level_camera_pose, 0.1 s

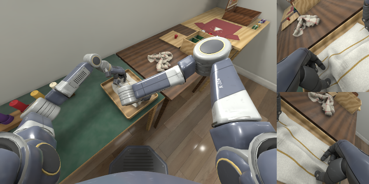R 9 536 323, -8 99 7, 68 0 74, 17, tips 15 24 125, 15 68 125, 7 43 74, -10 41 66, -21 39 60. L -113 536 459, 6 99 -8, -82 0 -58, 15, tips 15 -25 125, 15 -66 126, 7 -44 74, -10 -41 66, -22 -40 60. Base. Head 0 55. Camera 557, 0 82 57, 100 0 0
R502634331492599507568500574017t500500500i500500500m500500500r500500500l500500500 L472634365506599492418500442015t500500500i500500500m500500500r500500500l500500500 B500500500 E500500

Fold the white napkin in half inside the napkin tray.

R502635331492599507568500574000t499506500i500495500m500500499l500500499 L472634365506599492418500442006t500494499i501508499
